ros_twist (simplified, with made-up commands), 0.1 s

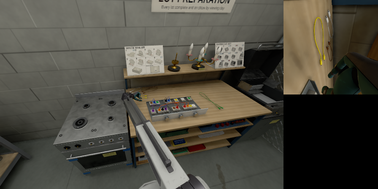R 886 -39 86, -14 -79 -60, 98 -20 3, 8, tips 15 29 122, 15 66 123, 6 36 86, -9 31 79, -18 32 70. Base. Camera 33 156 825, 77 -18 -61, -23 -97 0

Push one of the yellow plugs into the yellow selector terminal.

twist: {linear: {x: 0.007, y: -0.005, z: -0.007}, angular: {x: 0.00, y: 0.00, z: 0.00}}
gripper: {position: 0.007}
thumb: {thumb_x: 0.000, thumb_y: 0.000, thumb_z: 0.000}
index: {index_x: 0.000, index_y: 0.000, index_z: 0.000}
middle: {middle_x: 0.000, middle_y: 0.000, middle_z: 0.000}
ring: {ring_x: 0.000, ring_y: 0.000, ring_z: 0.000}
little: {little_x: 0.000, little_y: 0.000, little_z: 0.000}
cmd_vel: {linear: {x: 0.199, y: -0.150}, angular: {z: -0.02}}
